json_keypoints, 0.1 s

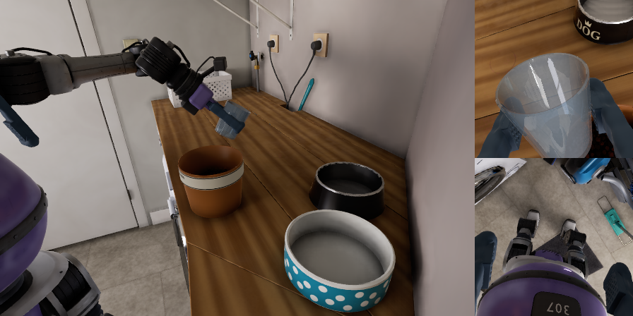R 371 64 276, 0 0 -100, 0 -100 0, 100. L 461 496 185, 48 50 -72, 73 -69 0, 56. Camera 791 -15 398, -48 75 -46, 86 51 -6
{"right": {"points": [371.3, 63.5, 395.8, 371.3, 123.5, 275.8, 371.3, 3.5, 275.8]}, "left": {"points": [404.1, 435.4, 271.3, 489.2, 469.3, 184.9, 433.8, 521.9, 184.7]}}

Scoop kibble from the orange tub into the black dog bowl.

{"right": {"points": [371.4, 63.5, 395.9, 371.4, 123.5, 275.9, 371.4, 3.5, 275.8]}, "left": {"points": [409.8, 395.7, 285.2, 481.9, 419.6, 186.0, 431.5, 468.2, 185.8]}}
